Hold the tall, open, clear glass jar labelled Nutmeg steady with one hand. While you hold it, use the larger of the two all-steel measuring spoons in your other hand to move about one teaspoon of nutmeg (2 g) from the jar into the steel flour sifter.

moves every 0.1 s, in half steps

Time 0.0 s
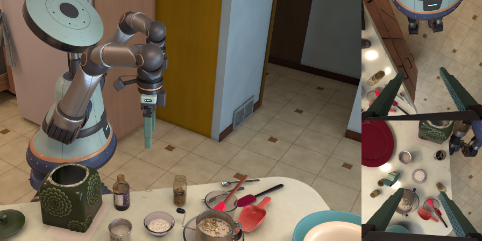C530 R486663503499600500505500600080e443627555 L486678603501600500506500600080e458633667

hold
R500494500 L500494500
R500480500e500482500 L500480500e500482500
R500464500e500464500 L500464500e500464500
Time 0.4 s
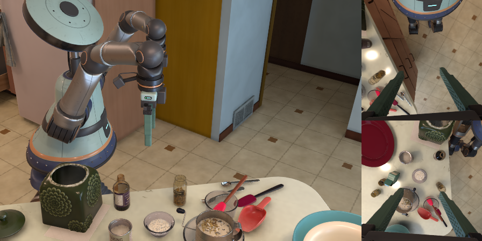C530 R487660503499600501505500600080e443626554 L486675603500600500506500600080e458632667

R500454500e500456498 L500454500e500456500
R500450500e500460496 L500452500e498458498
R500454500e502460498 L500454500e500458498
R500464500e500458502 L500462500e502458502
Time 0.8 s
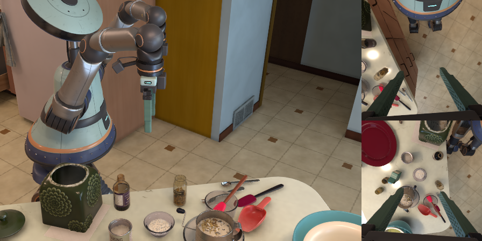C530 R486650503499600501505499600080e443617554 L486665603501600500506500600080e457622667

R500480500e498464506 L500480500e502466504
hold
hold
hold
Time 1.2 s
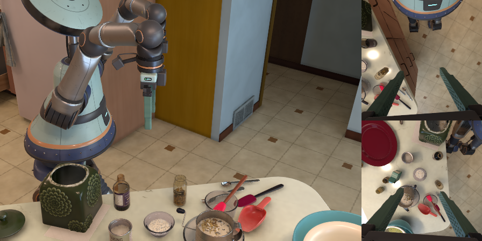C530 R487648503499600500505500600080e443612555 L486664603501600500506500600080e458618667

hold
hold
R499504492495498508460e516508505 L504508498496494500492
R495510484489498515460e534516508 L508518497490488501500
R494516474482496525460 L512528497486482501500
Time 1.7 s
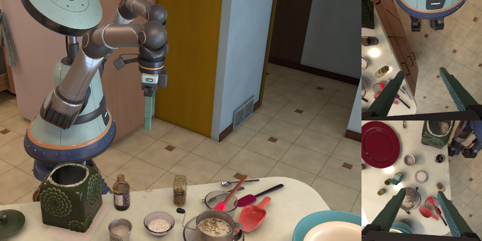C530 R486649502494600497504503600066e446614555 L487665602500600496501504600080e458618669

R490518465476494534462 L512532495484478501500
R487516459471492546500 L513530493484478501500
R487512457466490554500 L515532493484478501500
R490506463466488556500 L517534493484478501500
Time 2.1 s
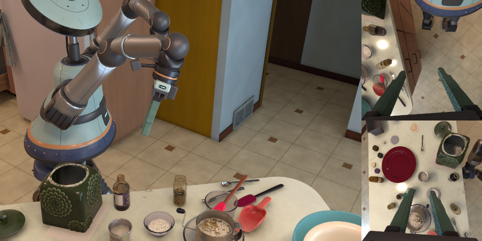C530 R483652494468592479496521598034e458622557 L489671601501599486487514598072e461619676

R494496474470486558500 L515532493482478501500
R499486482472488560500e551554514 L513530493482478503500
R507480488474488560500e545554513 L513530491482478503500
R512478497476488562500e543558515 L513532489484478503500
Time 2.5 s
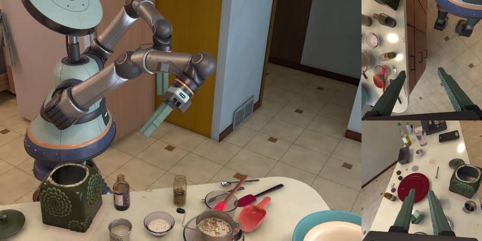C530 R483650489433559455471535589028e469633560 L493679599503596472469528591072e462620682

R516472505478490565500 L513532491484478505500
R523468512480494563500 L513530489482478505500
R529466518480498563500 L515530489482478505500e503502514
R532466526482502563500 L513528487481480507500
